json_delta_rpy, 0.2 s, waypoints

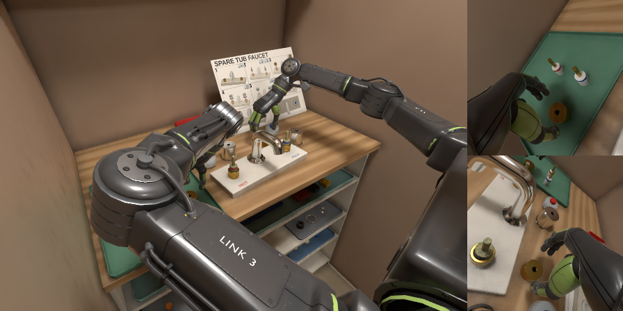R 614 -276 67, -1 0 -100, 32 95 -1, 56, tips 15 11 124, 24 82 125, 6 83 125, -10 42 59, -22 40 54. L 552 112 68, -1 0 -100, -63 -78 0, 57, tips 15 -11 124, 24 -83 125, 6 -82 125, -10 -42 59, -22 -41 54. Base. Camera 111 354 505, 60 -56 -57, -69 -72 -1

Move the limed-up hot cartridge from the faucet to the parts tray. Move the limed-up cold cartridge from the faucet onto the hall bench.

{"right": {"position": {"x": -5.7, "y": 0.6, "z": 37.4}, "rotation": {"roll": -0.6, "pitch": -0.3, "yaw": -13.4}, "thumb": {"thumb_x": 0.0, "thumb_y": -0.4, "thumb_z": 0.0}, "index": {"index_x": 0.0, "index_y": 0.1, "index_z": 0.0}, "middle": {"middle_x": 0.6, "middle_y": -0.2, "middle_z": 0.0}, "ring": {"ring_x": 0.0, "ring_y": -0.5, "ring_z": 4.1}, "little": {"little_x": 0.2, "little_y": 0.3, "little_z": 1.3}}, "left": {"position": {"x": -2.4, "y": -11.3, "z": 41.6}, "rotation": {"roll": 0.0, "pitch": 0.1, "yaw": -7.7}, "thumb": {"thumb_x": 0.6, "thumb_y": 0.5, "thumb_z": -0.1}, "index": {"index_x": -0.1, "index_y": 0.0, "index_z": 0.0}, "middle": {"middle_x": 0.0, "middle_y": 0.1, "middle_z": 1.0}, "ring": {"ring_x": 0.0, "ring_y": 1.1, "ring_z": 4.0}, "little": {"little_x": 0.6, "little_y": 0.6, "little_z": 3.2}}, "base": {"forward": 0.0, "left": 0.1, "turn_left": 0.0}}
